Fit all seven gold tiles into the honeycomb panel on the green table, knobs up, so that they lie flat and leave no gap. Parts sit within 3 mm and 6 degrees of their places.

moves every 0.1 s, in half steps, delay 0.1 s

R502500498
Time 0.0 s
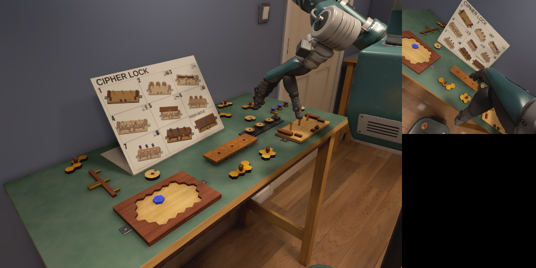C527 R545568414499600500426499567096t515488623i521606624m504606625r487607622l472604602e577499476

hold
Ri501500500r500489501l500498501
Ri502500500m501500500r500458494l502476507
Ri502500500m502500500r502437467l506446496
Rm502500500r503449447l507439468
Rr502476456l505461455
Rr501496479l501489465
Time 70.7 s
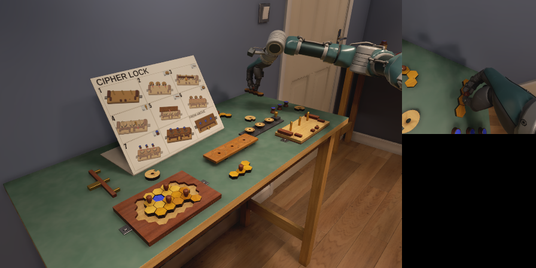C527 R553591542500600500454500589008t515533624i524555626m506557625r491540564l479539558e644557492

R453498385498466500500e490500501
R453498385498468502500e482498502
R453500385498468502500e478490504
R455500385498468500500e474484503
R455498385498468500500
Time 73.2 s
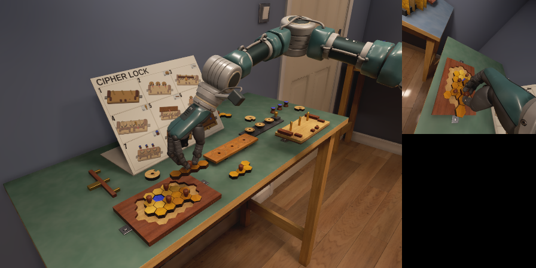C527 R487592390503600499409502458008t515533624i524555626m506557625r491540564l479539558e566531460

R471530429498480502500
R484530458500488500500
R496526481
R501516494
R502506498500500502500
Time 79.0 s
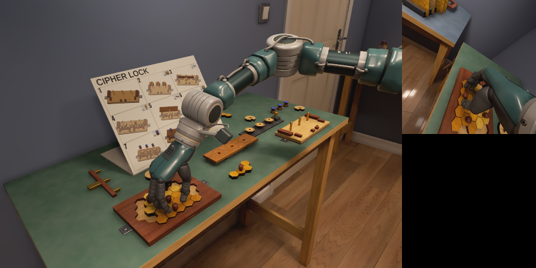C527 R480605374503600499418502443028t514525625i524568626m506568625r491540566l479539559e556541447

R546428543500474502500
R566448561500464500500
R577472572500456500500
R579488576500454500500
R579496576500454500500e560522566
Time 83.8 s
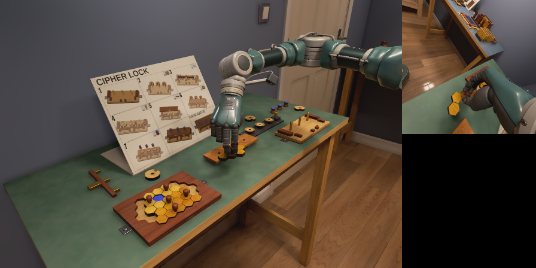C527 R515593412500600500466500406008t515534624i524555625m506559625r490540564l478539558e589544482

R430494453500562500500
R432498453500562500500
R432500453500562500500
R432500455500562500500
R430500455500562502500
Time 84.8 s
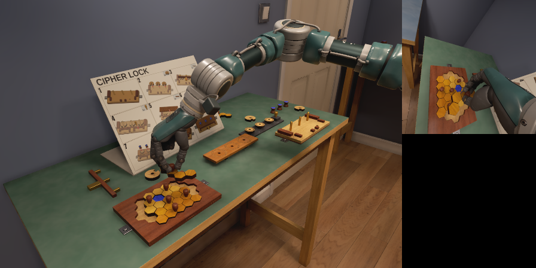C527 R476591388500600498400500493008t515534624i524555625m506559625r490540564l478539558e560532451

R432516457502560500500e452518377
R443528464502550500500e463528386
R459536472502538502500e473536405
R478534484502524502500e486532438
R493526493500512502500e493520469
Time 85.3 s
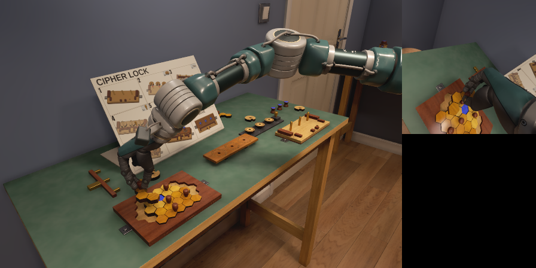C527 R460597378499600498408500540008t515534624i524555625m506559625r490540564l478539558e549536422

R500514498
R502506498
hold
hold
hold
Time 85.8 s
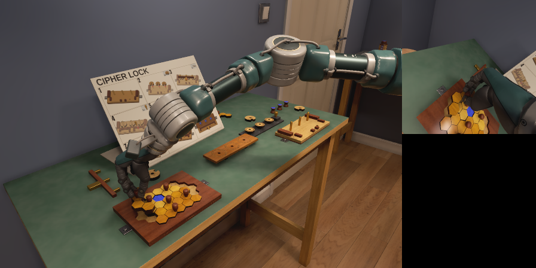C527 R458601377498600498411499545008t515534624i524555625m506559625r490540564l478539558e548539419

R504506498
R506516497500500498500
R506522497
R504524496
R504516498
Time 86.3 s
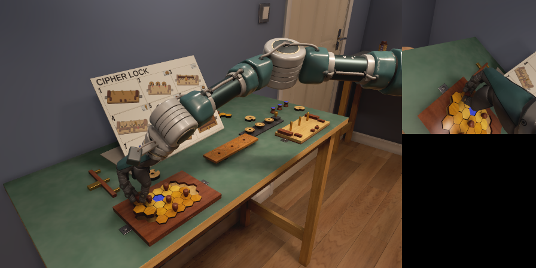C527 R459605377499600498411500545008t515534624i524555625m506559625r490540564l478539558e548541418

hold
hold
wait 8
R502500500
R502504500
hold
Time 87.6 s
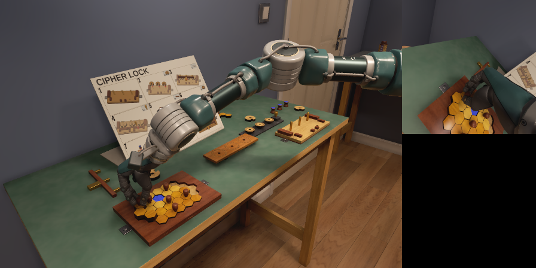C527 R459607377499600498411500545008t515534624i524555625m506559625r490540564l478539558e547542418

R504502498
hold
R504500498
R504502498
R504506498
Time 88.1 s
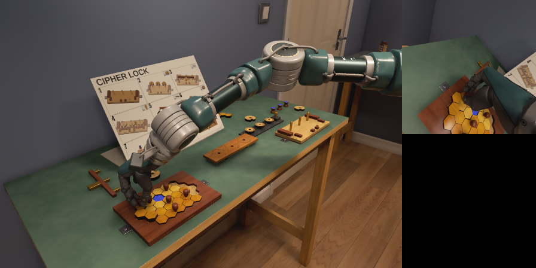C527 R459607377499600498411500545008t515534624i524555625m506559625r490540564l478539558e547542419

R502508498
R502508498
hold
hold
hold
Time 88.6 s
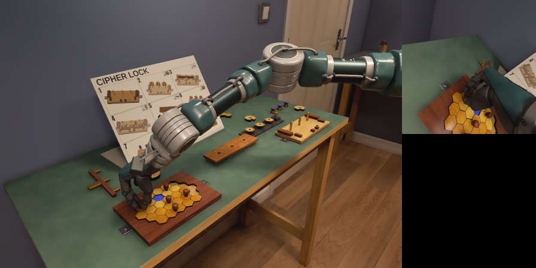C527 R459609377499600498411500545008t515534624i524555625m506559625r490540564l478539558e547543419

R502498500
R502498502
hold
hold
R502500496508502501500
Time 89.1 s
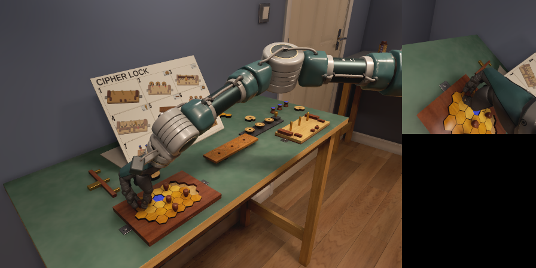C527 R459609377499600498411500545008t515534624i524555625m506559625r490540564l478539558e547543419

R503502492516502502500
R503504490512500501500
R503504494
hold
hold
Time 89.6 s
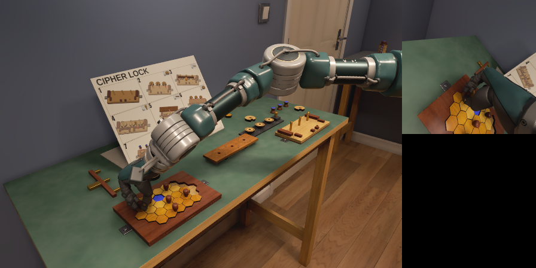C527 R459610377498600505411496545008t515534624i523555625m506559625r490540564l478539558e547544415

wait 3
Rt500501500
Rt500499500m500499500
Ri500501500m500501500
Rt500498500i500502500m500502500
Rt500497500i500503500m500503500
Rt500496500i500504500m500503500
Rt500489500i500512500m500508500r500500501
Rt500487501m500506500l500500501
Rt500487501r500500502
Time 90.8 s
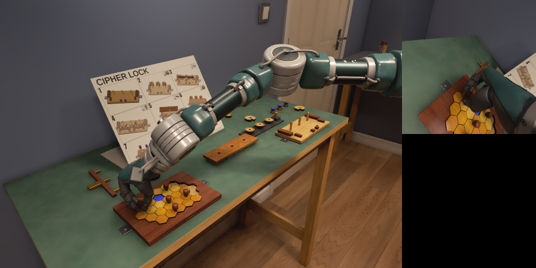C527 R459610376498600505411496545016t515532624i523560625m506564625r490540564l478539558e547544415

Rt499490501
R504492498
R504478498
R509452509t500501500
R520428524500502500500t500506500e509454535
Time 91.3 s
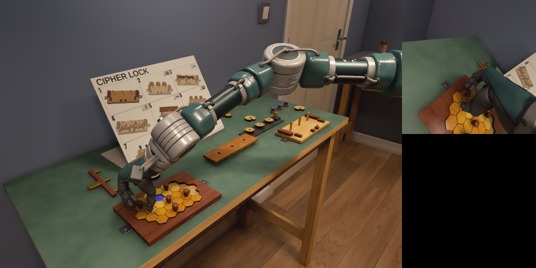C527 R459608376499600505411496545035t515519624i523568625m506568625r490540566l478539559e547543415

R537424550e517442566
R557442576498502498500t500505500e527450595
R567464595498504498500e539462612
R572482602e547474613
R572494602498502498500e553488610
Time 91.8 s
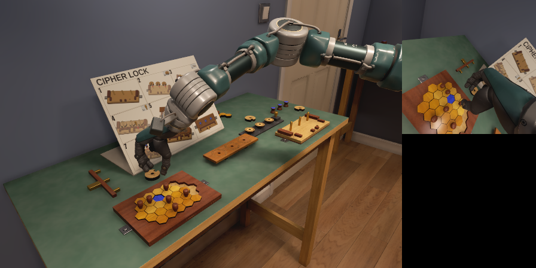C527 R470592392499600505412496547028t515525624i523568625m506568625r490540566l478539559e554529436

R572500602498504498500e560496605
R572498602e568496599
R572500600500502498500e573504594
R572500602498502498500e579510588
R570500602498504498500e586514583
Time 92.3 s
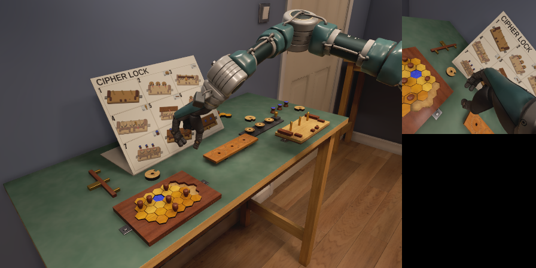C527 R489592421499600504413497549028t515526624i523568625m506568625r490540566l478539559e571527465

R570500602e589522575
R568500601500502500500e594526568
R566498601500504500500
R566498603
R564500603498502500500
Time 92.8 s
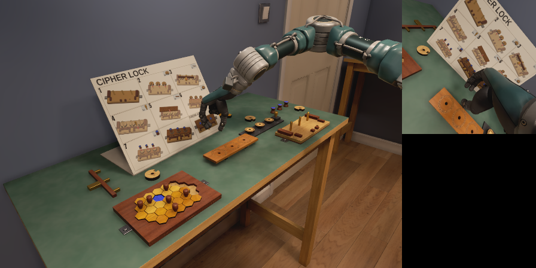C527 R506592447499600503414498551028t515526624i523568625m506568625r490540566l478539559e597533485

R560500605498502500500
R558498606
R553498610500502500500
R545498613
R534500616
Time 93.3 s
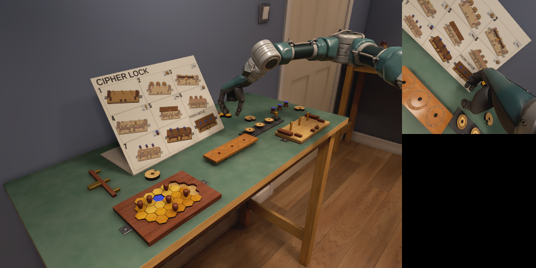C527 R524592479500600501415499553028t515526624i523568625m506568625r490540566l478539559e625547493

R516500618
R492502620500498500500
R463506611500496500500
R436514594502492500500
R426524571502492500500e415460489
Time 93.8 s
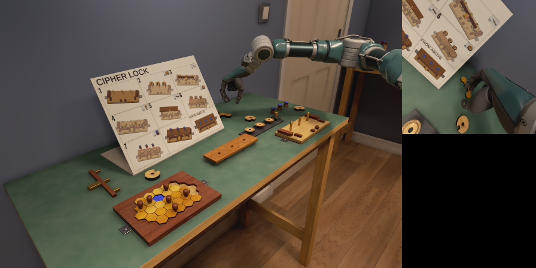C527 R526592508500600500415500553028t515526624i523568625m506568625r490540566l478539559e630549494

R435536546502494500500
R455536524502496502500
R479532508
R494518499
R500508496
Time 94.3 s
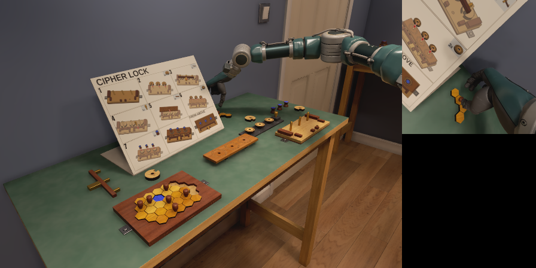C527 R510601523500600500412500547028t515526624i523568625m506568625r490540566l478539559e613543491

R501502494
hold
hold
hold
hold
hold
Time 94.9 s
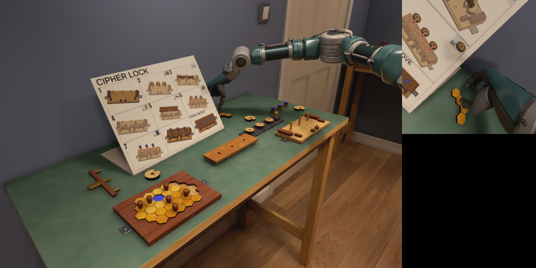C527 R510603523500600500412500547028t515526624i523568625m506568625r490540566l478539559e613543491

R502498496
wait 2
R508504497
R514510497
R516516500
R516520500498500500500
R510522499
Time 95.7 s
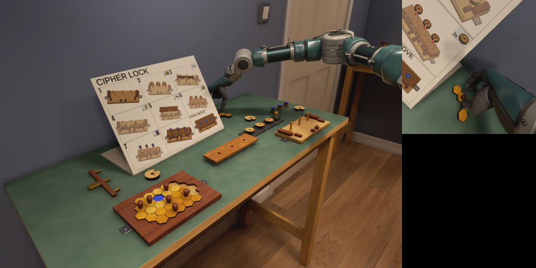C527 R512606523500600500412500547028t515526624i523568625m506568625r490540566l478539559e614544492

R506520497
R502514496
R502506496
hold
hold
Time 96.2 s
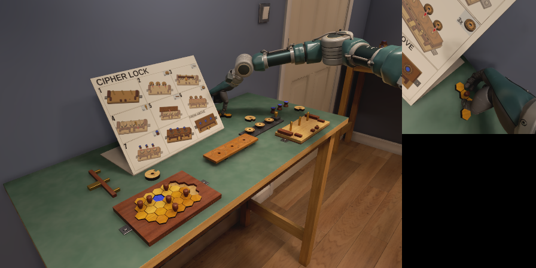C527 R513610523500600499412500547028t515526624i523568625m506568625r490540566l478539559e614545492

R504498498
hold
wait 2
Rt500505500i500495500m500495500
hold
Rt500505500i500495500m500495500
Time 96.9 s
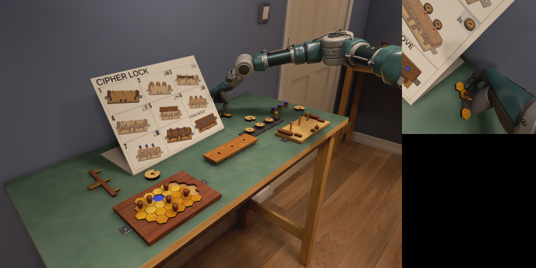C527 R513610523500600499412500547023t515528624i524566625m506566625r490540566l478539559e615545492

Rt500504500i500495500m500495500
Rt500504500i500495500m500495500
Rt500504500i500495500m500495500
Rt500505500i500495500m500495500
Rt500505500i500495500m500494500
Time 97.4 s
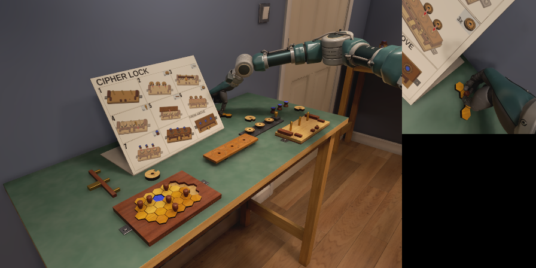C527 R513610523500600499412500547010t515534625i524559626m506558626r490540566l478539559e615545492

Rt500501499i500499499m500499499
Rt500502499i500499499r500500499
R502496496m500500499l501500499
R502488496r500500498
R502476496
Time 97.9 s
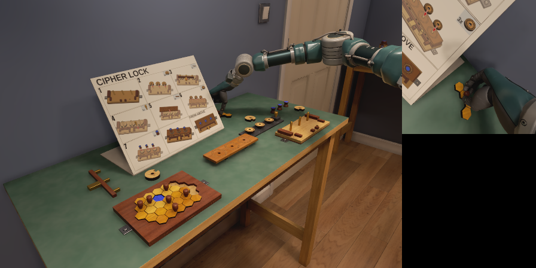C527 R513610523500600499412501547008t515534625i524557625m506557625r490540565l479539559e615545492

R502468498
R500472498
R500482496
R502490496
hold
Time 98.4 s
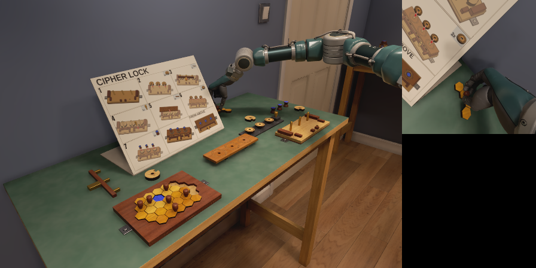C527 R513604523500600499412500547008t515534625i524557625m506557626r490540564l479539558e615545492

hold
hold
R504482496
R515466495
R543452488500506500500
R574448479500514498500
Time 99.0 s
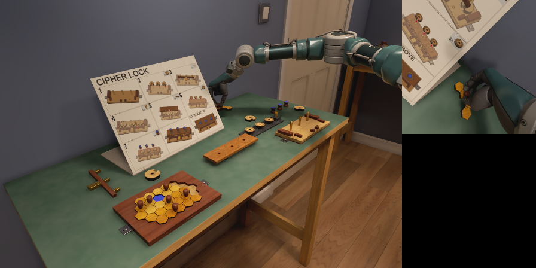C527 R514601523500600499412500547008t515534625i524557625m506557626r490540564l479539558e617545492

R589456455500520498500
R586474428500524500500e578542500
R566488404500524498500e555536497
R542496388498524498500
R514498379498524498500
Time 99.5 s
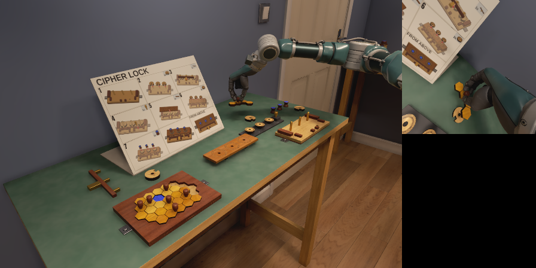C527 R534591509500600500422500563008t515534625i524557625m506557626r490540564l479539558e637553493

R494502377498524496500
R476500377498524496500
R464500380498522498500
R453500385498520498500
R449500388498520498500e378440470
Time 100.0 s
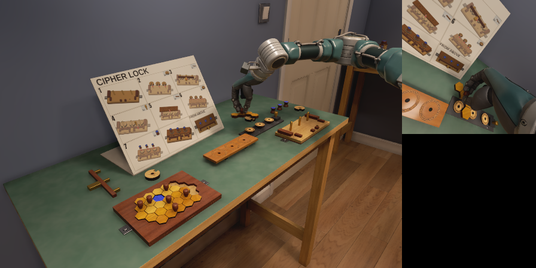C527 R531591477501600500438501578008t515534625i524557625m506557626r490540564l479539558e623546493

R445498392500520498500
R442496394500520500500
R440500393500520500500
R438498395500520500500
R436498395498520500500e392476413
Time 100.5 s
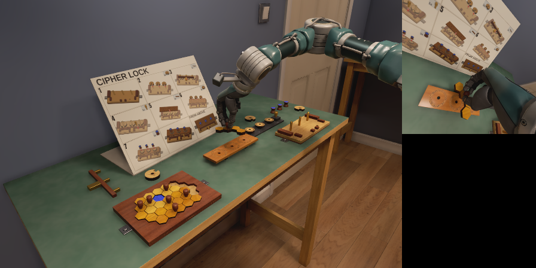C527 R515592448501600499454501589008t515534625i524557625m506557626r490540564l479539558e590533481

R434498395498518500500
R434496397500518500500
R434500397500518500500
R434506397500518500500
R438512401500518500500e434514381
